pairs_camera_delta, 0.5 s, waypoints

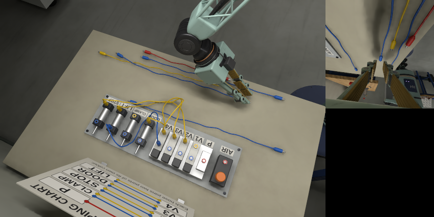R 319 -50 847, 70 51 50, 41 -86 31, 27. Camera 839, -8 -37 -92

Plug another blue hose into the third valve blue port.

position x=+0 y=+7 z=+19 rotation rx=+0.2 ry=+0.2 rz=+0.6 grip=-7
